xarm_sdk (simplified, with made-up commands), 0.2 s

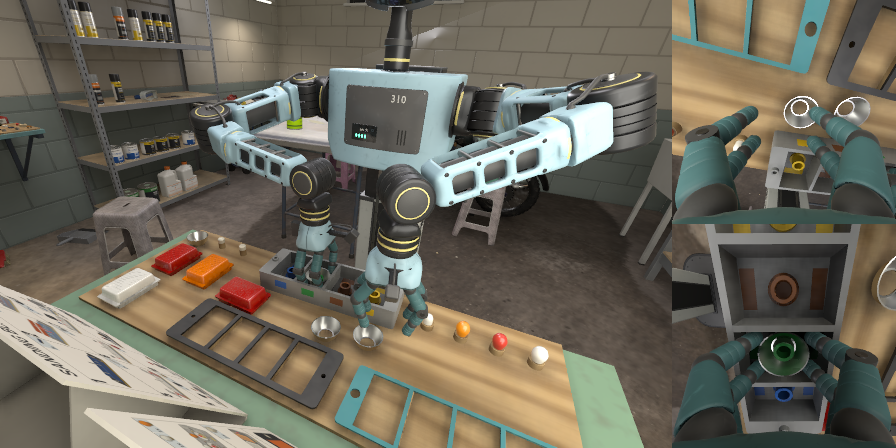R 386 -26 43, 0 6 -100, 100 6 0, 43, tips 19 -30 131, 19 29 131, -19 28 131, -19 -28 131. L 478 155 86, 0 0 -100, 23 -97 0, 53, tips 19 34 131, 19 -35 131, -19 -35 131, -19 35 131. Base. Camera 878 236 464, -81 -37 -47, -43 90 4
right.set_servo_cartesian([385.9, -26.0, 43.4, 179.8, -3.4, 93.6])
right.set_gripper_position(324)
right.move_thumb(18.6, -29.5, 130.8)
right.move_index(18.6, 29.2, 131.0)
right.move_middle(-18.6, 27.8, 131.3)
right.move_ring(-18.6, -28.5, 130.7)
left.set_servo_cartesian([478.5, 154.7, 85.9, -179.8, 0.1, 13.2])
left.set_gripper_position(401)
left.move_thumb(18.6, 34.1, 131.4)
left.move_index(18.6, -34.8, 131.3)
left.move_middle(-18.6, -34.8, 131.2)
left.move_ring(-18.6, 34.8, 131.0)
base.move(0.0, 0.0, 0.0)

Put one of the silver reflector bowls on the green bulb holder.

right.set_servo_cartesian([385.9, -25.7, 42.9, 179.8, -3.4, 93.6])
right.set_gripper_position(336)
right.move_thumb(18.6, -30.3, 130.9)
right.move_index(18.6, 30.3, 131.0)
right.move_middle(-18.6, 34.1, 130.9)
right.move_ring(-18.6, -32.6, 130.9)
left.set_servo_cartesian([478.4, 154.7, 85.9, -179.8, 0.1, 13.3])
left.set_gripper_position(402)
left.move_thumb(18.6, 34.2, 131.4)
left.move_index(18.6, -34.9, 131.2)
left.move_middle(-18.6, -35.2, 131.5)
left.move_ring(-18.6, 34.8, 131.1)
base.move(-0.1, 0.0, 0.0)
